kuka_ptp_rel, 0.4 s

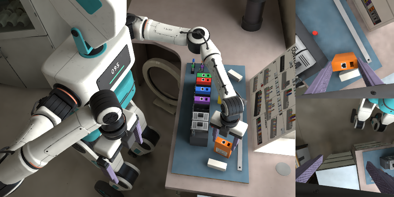R joints 139 57 -104 107 -56 108 -127, 360 -275 412, 0 0 -100, 0 100 0, 128. L joints 89 10 -104 59 97 -78 -47, 568 68 102, 0 0 -100, 100 -9 0, 69. Torso joints 307. Base. Camera 658 -513 1138, -38 50 -78, 87 48 -11

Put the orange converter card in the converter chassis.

R: PTP_REL {A1 0.06, A2 0.07, A3 0.02, A4 0.10, A5 0.03, A6 0.02, A7 0.05}
L: PTP_REL {A1 1.56, A2 0.54, A3 0.97, A4 1.10, A5 0.43, A6 -1.70, A7 0.45}
L: GRIP(56.5)
